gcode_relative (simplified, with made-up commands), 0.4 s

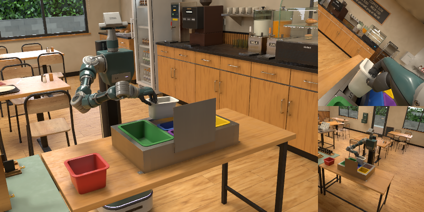R 546 -6 227, -10 50 -86, -18 84 51, 0, tips 15 39 123, 21 55 125, 4 53 124, -12 50 121, -27 52 109. Base. Camera 2056 -808 756, -83 47 -31, 50 86 -4

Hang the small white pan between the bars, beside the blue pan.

G91 G1 X3.3 Y-0.1 Z-34.1 A2.2 B-2.2 C-0.5 S0.0
